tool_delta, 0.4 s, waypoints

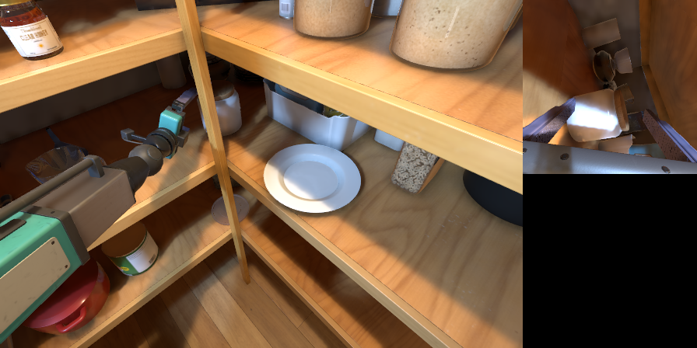R -244 427 708, 14 14 98, 41 -91 7, 128. Camera 565, -4 71 71, 100 6 0

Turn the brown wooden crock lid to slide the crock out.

R508520529501485550500
